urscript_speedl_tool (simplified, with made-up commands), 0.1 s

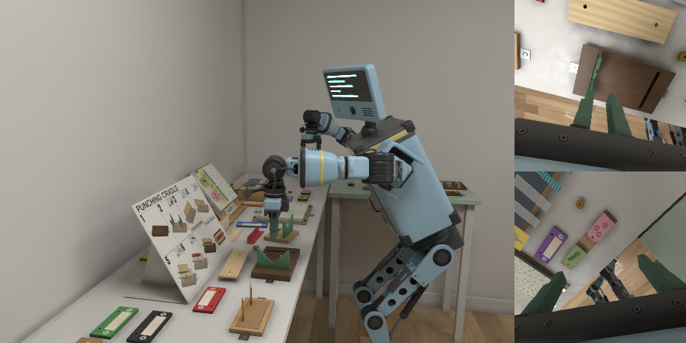R 282 346 2175, -1 100 0, 74 0 68, 110. L 49 436 1218, 0 100 0, 17 0 98, 20. Base. Camera 562, 0 19 98, 100 1 0

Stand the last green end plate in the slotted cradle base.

right: speedl(in_tool([0.000, 0.000, 0.000, 0.00, 0.00, 0.00]), a=5)
right: rq_move(0)
left: speedl(in_tool([-0.015, 0.158, -0.019, -0.02, -0.03, -0.70]), a=5)
left: rq_move(194)
set_base([0.000, 0.000, 0.00])
